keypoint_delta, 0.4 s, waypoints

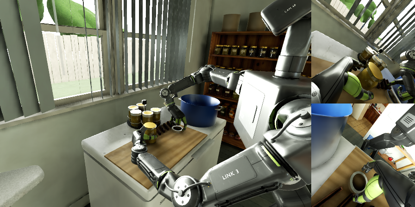R 159 485 942, -1 100 0, 77 1 -63, 78, tips 16 0 125, 24 94 126, 6 93 125, -10 40 66, -21 40 59. L -23 458 789, 57 21 80, 81 1 -58, 82, tips 15 2 124, 20 -95 127, 4 -96 125, -12 -96 122, -28 -96 107. Base. Camera 527, 1 34 94, 100 -4 0

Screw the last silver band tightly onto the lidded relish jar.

R502517500522502481479500516t500524499i499489500m500487499r500500498l500500497 L513503517487501510514501491t500485500i500508498m500514500r500514500l500512503 B500500500
